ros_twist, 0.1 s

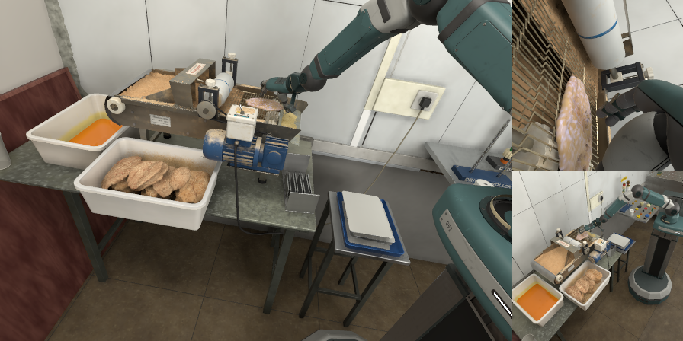R 396 -668 1065, -12 -55 -82, 81 -53 24, 96, tips 15 -9 124, 21 103 125, 4 103 125. Base. Camera 513 283 1465, -7 -79 -60, -99 0 12

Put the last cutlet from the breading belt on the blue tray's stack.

twist: {linear: {x: 0.003, y: -0.004, z: -0.064}, angular: {x: -0.14, y: -0.04, z: 0.00}}
gripper: {position: 0.096}
thumb: {thumb_x: 0.000, thumb_y: 0.000, thumb_z: 0.000}
index: {index_x: 0.000, index_y: 0.000, index_z: 0.000}
middle: {middle_x: 0.000, middle_y: 0.000, middle_z: 0.000}
cmd_vel: {linear: {x: 0.000, y: 0.000}, angular: {z: 0.00}}
